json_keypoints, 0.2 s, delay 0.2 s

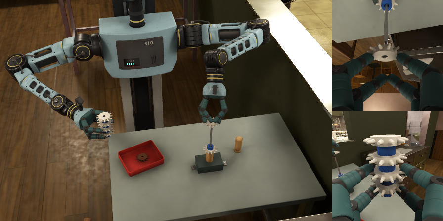R 505 -169 271, 71 70 -3, 70 -71 -1, 40, tips 18 -29 130, 19 27 130, -19 17 130, -19 -18 131. L 519 214 265, 62 -16 -77, 26 97 0, 33, tips 19 21 132, 19 -29 132, -19 -7 128, -19 7 127. Base. Camera 1501 -85 1200, -75 10 -66, 16 99 -3
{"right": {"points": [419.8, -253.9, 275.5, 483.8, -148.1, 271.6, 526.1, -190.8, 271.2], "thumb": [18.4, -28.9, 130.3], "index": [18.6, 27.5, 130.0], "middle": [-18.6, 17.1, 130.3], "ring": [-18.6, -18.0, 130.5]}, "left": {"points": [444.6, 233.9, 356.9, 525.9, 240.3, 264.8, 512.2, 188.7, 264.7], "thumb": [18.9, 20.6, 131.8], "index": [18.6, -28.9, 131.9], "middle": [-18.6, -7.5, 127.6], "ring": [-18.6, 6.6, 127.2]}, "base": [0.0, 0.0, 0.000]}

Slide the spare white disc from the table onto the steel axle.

{"right": {"points": [419.5, -253.8, 275.8, 488.9, -153.5, 271.9, 520.5, -185.3, 271.6], "thumb": [18.1, -13.4, 126.1], "index": [19.6, 1.9, 121.3], "middle": [-17.6, 3.0, 125.2], "ring": [-16.6, -2.1, 123.7]}, "left": {"points": [444.8, 235.9, 347.9, 524.1, 235.1, 255.8, 514.3, 197.8, 255.7], "thumb": [19.0, 9.5, 128.6], "index": [18.6, -11.9, 127.9], "middle": [-18.6, -6.1, 126.9], "ring": [-18.6, 5.3, 126.2]}, "base": [0.0, -0.1, 0.000]}
